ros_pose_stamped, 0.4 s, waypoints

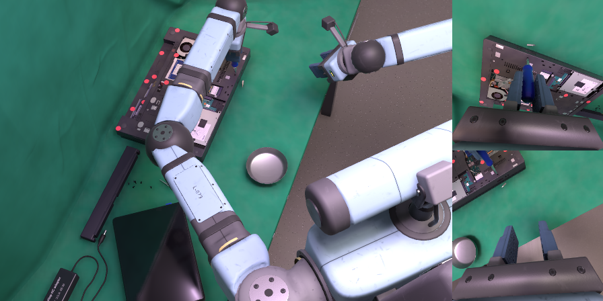R 598 -127 919, 60 29 -74, 43 -91 0, 36. L 755 45 880, 0 0 -100, -82 57 0, 19. Camera -217 434 2236, 46 -16 -87, -41 -91 -4
right_pose: {position: {x: 0.5976, y: -0.1272, z: 0.9190}, orientation: {x: -0.911, y: -0.203, z: -0.350, w: 0.079}}
right_gripper: {position: 0.0359}
left_pose: {position: {x: 0.7554, y: 0.0451, z: 0.8805}, orientation: {x: 0.463, y: -0.887, z: 0.000, w: 0.003}}
left_gripper: {position: 0.0187}

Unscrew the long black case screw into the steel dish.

right_pose: {position: {x: 0.5974, y: -0.1274, z: 0.9192}, orientation: {x: -0.911, y: -0.203, z: -0.350, w: 0.079}}
left_pose: {position: {x: 0.7555, y: 0.0451, z: 0.8760}, orientation: {x: 0.233, y: -0.972, z: 0.003, w: -0.001}}
left_gripper: {position: 0.0005}
